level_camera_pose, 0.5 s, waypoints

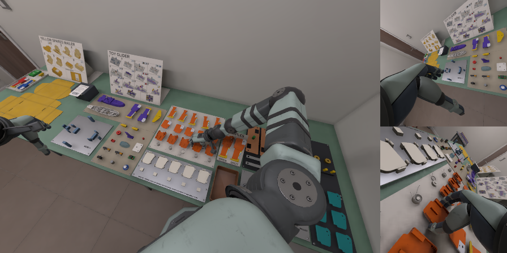R 42 732 385, -1 100 -1, -95 0 31, 49, tips 13 6 105, 20 68 105, 5 67 106, -8 34 55. L -425 361 213, 0 100 0, 52 0 -85, 81, tips 13 10 103, 18 -89 104, 3 -89 105, -11 -90 102. Base. Head -31 54. Camera 750, 0 81 58, 100 0 0
R510683346499600499405500531049t500500500i500500500m500500500r500500500 L394590303500600500552500415081t500500500i500500500m500500500r500500500 B500500500 E500500

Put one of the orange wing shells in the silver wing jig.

R510680346499600499405500531032t500517499i499491499m500492498r500500496
